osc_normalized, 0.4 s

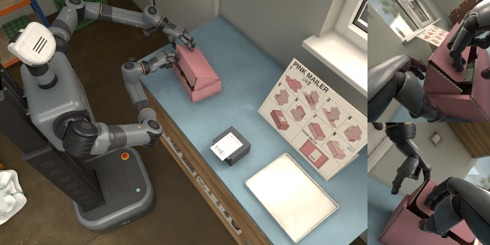R 551 170 108, 71 0 -70, 70 0 71, 29, tips 17 23 124, 25 69 124, 6 69 124, -13 41 66. L 633 224 116, 26 -34 -90, -57 70 -43, 82, tips 17 2 124, 28 -98 124, 6 -95 124, -13 -40 66. Base. Camera 253 -836 1288, 15 49 -86, 91 -40 -7

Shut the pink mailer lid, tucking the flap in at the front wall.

[-0.042, 0.000, -0.084, 0.000, 0.000, 0.000, 0.33, 0.000, 0.000, 0.000, 0.001, 0.006, -0.002, 0.000, 0.007, 0.006, 0.000, 0.000, 0.000, -0.052, 0.003, -0.085, 0.000, 0.000, 0.000, -0.42, 0.000, 0.000, 0.000, -0.002, 0.021, 0.000, 0.000, 0.000, 0.000, 0.000, 0.000, 0.000, 0.000, 0.000, 0.000]
